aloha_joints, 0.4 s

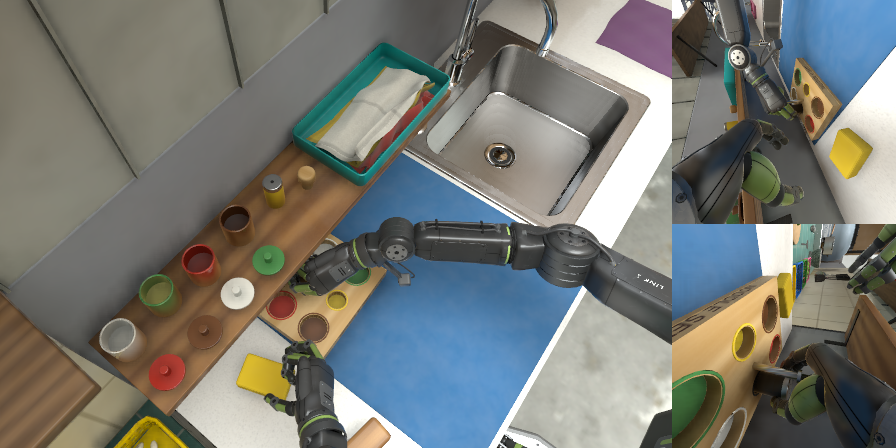R joints 72 12 -73 47 91 -29 -91, 737 -8 71, 78 3 -62, -4 100 0, 28, tips 15 26 124, 23 70 125, 6 68 125, -10 43 56, -22 42 51. L joints 104 53 -113 105 51 -24 -14, 610 188 166, 77 18 -61, -22 97 0, 65, tips 15 -7 125, 24 -86 126, 7 -86 125, -10 -40 66, -21 -39 59. Torso joints 476. Base. Camera 427 283 1038, 29 -38 -88, -79 -61 0
[1.817, 0.923, -1.966, 1.833, 0.884, -0.422, -0.236, 0.67, 0.015, -0.007, 0.125, 0.024, -0.086, 0.126, 0.007, -0.086, 0.125, -0.010, -0.040, 0.066, -0.021, -0.039, 0.059, 1.251, 0.204, -1.272, 0.825, 1.583, -0.515, -1.591, 0.29, 0.015, 0.026, 0.124, 0.023, 0.070, 0.125, 0.006, 0.068, 0.125, -0.010, 0.043, 0.056, -0.022, 0.042, 0.051, 0.476, 0.000, 0.000, 0.000]

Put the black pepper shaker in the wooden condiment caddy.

[1.817, 0.923, -1.966, 1.833, 0.884, -0.422, -0.236, 0.67, 0.015, -0.007, 0.125, 0.024, -0.086, 0.126, 0.007, -0.087, 0.125, -0.010, -0.040, 0.066, -0.021, -0.039, 0.060, 1.238, 0.194, -1.263, 0.808, 1.589, -0.509, -1.617, 0.14, 0.016, 0.038, 0.121, 0.023, 0.062, 0.123, 0.006, 0.061, 0.123, -0.010, 0.043, 0.056, -0.022, 0.042, 0.050, 0.476, 0.000, 0.000, 0.000]
